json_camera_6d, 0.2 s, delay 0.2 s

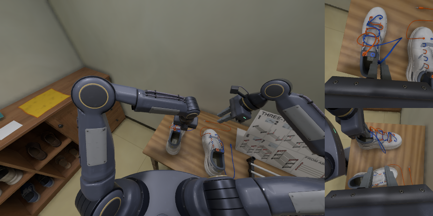R 284 48 529, -42 49 76, 30 -72 63, 28. L 119 112 615, 6 51 86, 97 19 -18, 7. Base. Head 0 49. Camera 1538, 0 -66 -75
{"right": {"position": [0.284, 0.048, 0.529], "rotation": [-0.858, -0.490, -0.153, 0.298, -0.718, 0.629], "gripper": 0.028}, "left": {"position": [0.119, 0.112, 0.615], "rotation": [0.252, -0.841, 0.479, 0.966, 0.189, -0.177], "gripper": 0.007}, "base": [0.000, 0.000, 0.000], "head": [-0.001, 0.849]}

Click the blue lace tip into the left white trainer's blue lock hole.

{"right": {"position": [0.284, 0.049, 0.529], "rotation": [-0.858, -0.490, -0.152, 0.298, -0.718, 0.629], "gripper": 0.028}, "left": {"position": [0.102, 0.117, 0.636], "rotation": [0.363, -0.861, 0.356, 0.924, 0.285, -0.253], "gripper": 0.000}, "base": [0.000, 0.000, 0.000], "head": [0.001, 0.849]}
